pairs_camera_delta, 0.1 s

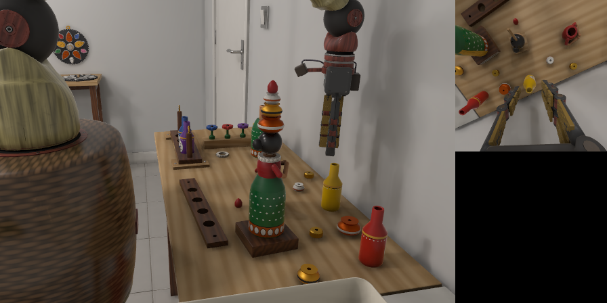R 239 -20 911, -2 94 34, 19 -33 93, 50. Camera 450, 1 -94 -34

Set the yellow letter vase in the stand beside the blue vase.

position x=+10 y=+14 z=-5 rotation rx=-0.4 ry=+1.0 rz=-0.1
